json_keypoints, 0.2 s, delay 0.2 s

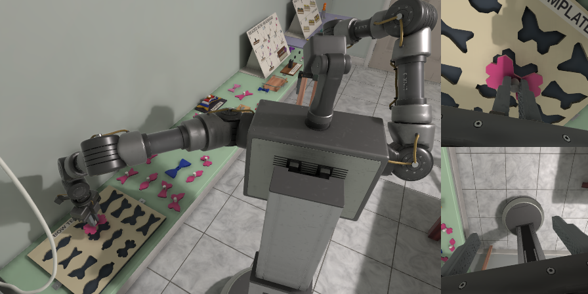R 456 11 1310, 0 0 -100, 0 -100 0, 110. L -163 720 986, 1 0 -100, 100 6 1, 13. Base. Camera -660 65 1953, 72 22 -66, 29 -96 0
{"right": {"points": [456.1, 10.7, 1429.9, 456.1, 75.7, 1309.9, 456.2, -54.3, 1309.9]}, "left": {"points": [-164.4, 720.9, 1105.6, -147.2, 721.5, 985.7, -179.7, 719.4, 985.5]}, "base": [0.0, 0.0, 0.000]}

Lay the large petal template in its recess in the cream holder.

{"right": {"points": [456.5, 10.8, 1429.7, 456.5, 75.8, 1309.7, 456.5, -54.2, 1309.7]}, "left": {"points": [-164.5, 721.6, 1094.7, -154.8, 722.0, 974.7, -174.8, 721.0, 974.7]}, "base": [-0.1, 0.0, 0.000]}
